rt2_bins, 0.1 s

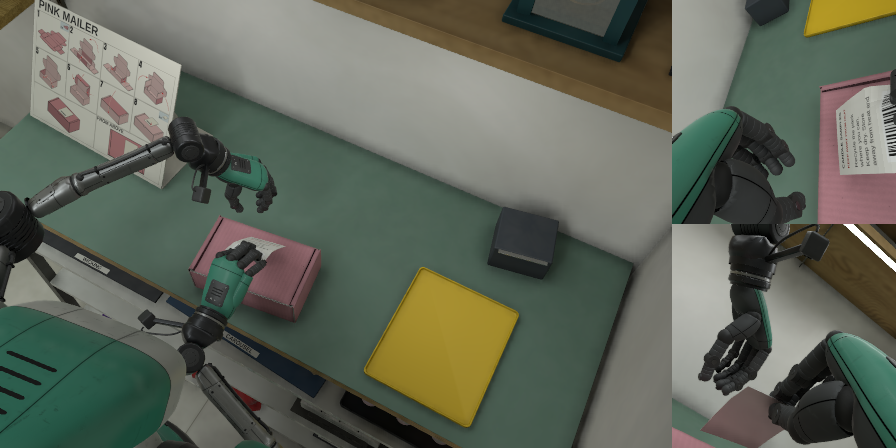R 470 42 179, 87 -1 -49, 49 0 87, 0, tips 14 40 124, 20 50 125, 4 53 126, -12 48 121, -28 48 110. L 579 91 155, -4 7 -100, -55 83 9, 25, tips 15 -27 125, 21 -67 125, 4 -66 126, -12 -68 121, -28 -69 109. Base. Camera -11 -346 1208, 50 21 -84, 40 -91 1

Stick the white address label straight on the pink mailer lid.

0 129 128 121 128 128 128 255 128 128 128 128 128 128 128 128 128 128 128 128 128 128 128 128 128 128 128 128 128 188 128 128 128 128 128 128 128 128 128 128 128 128 128 128 128 128 128 128
